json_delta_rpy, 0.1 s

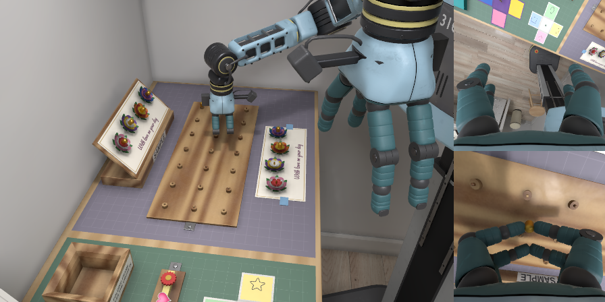R 366 -415 28, 1 -1 -100, 15 99 -1, 8, tips 19 -12 109, 19 12 109, -19 6 108, -19 -6 108. L 330 219 440, 0 0 -100, 0 -100 0, 112, tips 19 66 131, 19 -66 131, -19 -66 131, -19 66 131. Base. Camera 534 523 715, -15 -77 -62, -98 20 -2

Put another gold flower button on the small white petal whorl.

{"right": {"position": {"x": -12.0, "y": 18.3, "z": 0.1}, "grip": 0.00}}
